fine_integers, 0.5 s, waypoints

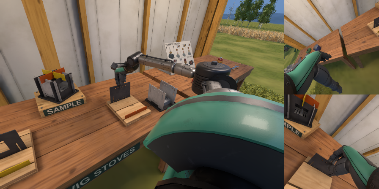R 523 -605 130, 6 -2 -100, 94 -33 6, 5, tips 15 36 125, 21 56 126, 4 57 125, -13 58 122, -28 59 109. L 360 445 341, 0 0 -100, -100 -1 0, 96, tips 15 12 123, 21 -106 124, 4 -106 125, -13 -107 122, -28 -104 102. Base. Head -59 30. Camera 86 -77 507, 40 -74 -54, -85 -52 7
52307,-60482,12979,25197,17843,539,538,1493,3640,12468,2141,5628,12575,443,5728,12537,-1283,5764,12167,-2768,5945,10920,35974,44460,34129,22294,-22106,-3,9600,1505,1201,12308,2111,-10567,12423,400,-10621,12530,-1254,-10690,12154,-2814,-10437,10222,0,0,0,-10283,5243

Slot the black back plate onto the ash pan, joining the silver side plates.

52267,-60497,12163,25200,17827,551,0,1633,5099,12030,2051,4662,12341,428,5230,12423,-1286,4939,12175,-2774,5083,10926,35945,44457,34144,22296,-22106,1,9600,1503,1200,12308,2111,-10567,12423,400,-10621,12530,-1254,-10690,12154,-2815,-10437,10222,-4,-8,-1,-10276,5242
